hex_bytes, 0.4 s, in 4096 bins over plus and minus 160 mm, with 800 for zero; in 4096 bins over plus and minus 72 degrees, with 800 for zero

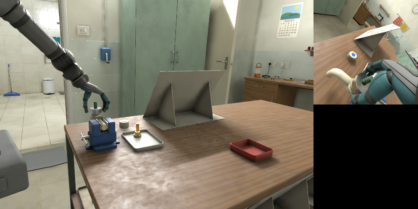R -232 233 790, -1 100 -1, 90 1 43, 53, tips 13 6 105, 20 72 105, 5 72 105. Base. Camera 350, 1 25 97, 100 -4 0

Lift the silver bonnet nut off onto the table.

7F78067F0808802D47546800800800800800800800800800800800800
